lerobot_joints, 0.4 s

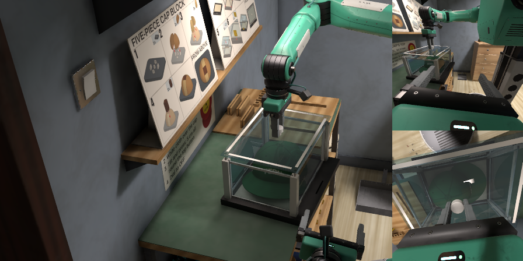R joints 92 29 -99 111 -92 82 -88, 502 -65 1000, 0 0 -100, 17 99 0, 29. L joints 28 98 -75 118 -1 66 -145, 300 328 1014, -1 -100 -6, -99 1 -14, 110. Torso joints 695. Base. Camera 250 1222 1810, 32 -79 -52, -94 -32 -9
{"right_j1.pos": 91.6, "right_j2.pos": 29.0, "right_j3.pos": -98.8, "right_j4.pos": 111.3, "right_j5.pos": -91.7, "right_j6.pos": 82.0, "right_j7.pos": -87.9, "right_grip.pos": 27, "left_j1.pos": 28.5, "left_j2.pos": 97.5, "left_j3.pos": -74.9, "left_j4.pos": 118.5, "left_j5.pos": -0.7, "left_j6.pos": 66.5, "left_j7.pos": -144.8, "left_grip.pos": 100, "t1.pos": 695.1, "forward.pos": 0.0, "left.pos": 0.0, "turn_left.pos": 0.0}

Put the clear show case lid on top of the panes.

{"right_j1.pos": 91.3, "right_j2.pos": 29.0, "right_j3.pos": -99.0, "right_j4.pos": 111.3, "right_j5.pos": -92.1, "right_j6.pos": 81.8, "right_j7.pos": -87.8, "right_grip.pos": 18, "left_j1.pos": 28.4, "left_j2.pos": 97.5, "left_j3.pos": -75.0, "left_j4.pos": 118.5, "left_j5.pos": -0.7, "left_j6.pos": 66.5, "left_j7.pos": -144.8, "left_grip.pos": 100, "t1.pos": 695.2, "forward.pos": 0.0, "left.pos": 0.0, "turn_left.pos": 0.0}
